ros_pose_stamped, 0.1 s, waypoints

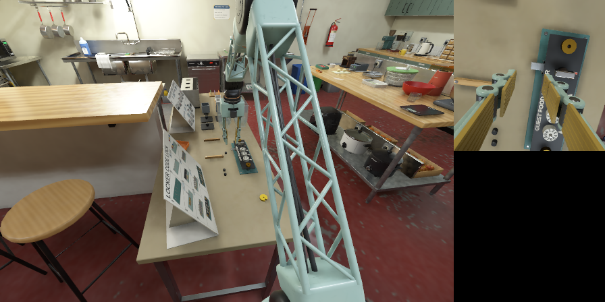R 833 -330 94, 1 0 -100, -39 -92 0, 47. Base. Head -31 36. Camera 56 165 680, 69 -41 -59, -51 -86 0
pose: {position: {x: 0.8330, y: -0.3297, z: 0.0940}, orientation: {x: 0.980, y: -0.197, z: 0.004, w: 0.001}}
gripper: {position: 0.0472}
base: {forward: 0.0000, left: 0.0000, turn_left: 0.000}
head: {pan: -0.538, tilt: 0.628}

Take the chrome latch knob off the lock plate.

pose: {position: {x: 0.8252, y: -0.3847, z: 0.0924}, orientation: {x: 0.980, y: -0.197, z: 0.001, w: -0.001}}
gripper: {position: 0.0480}
base: {forward: 0.0006, left: -0.0006, turn_left: 0.000}
head: {pan: -0.544, tilt: 0.631}
